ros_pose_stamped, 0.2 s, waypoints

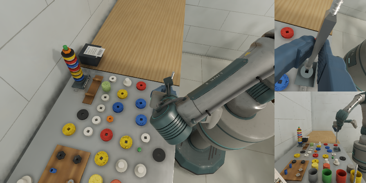R 396 236 236, 15 -79 -59, -98 -20 1, 11. Camera 384 592 714, 21 -51 -83, -90 -44 4
pose: {position: {x: 0.3964, y: 0.2359, z: 0.2364}, orientation: {x: 0.691, y: -0.564, z: 0.348, w: 0.289}}
gripper: {position: 0.0111}

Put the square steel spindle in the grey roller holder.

pose: {position: {x: 0.3923, y: 0.2373, z: 0.2329}, orientation: {x: 0.687, y: -0.563, z: 0.357, w: 0.289}}
gripper: {position: 0.0000}
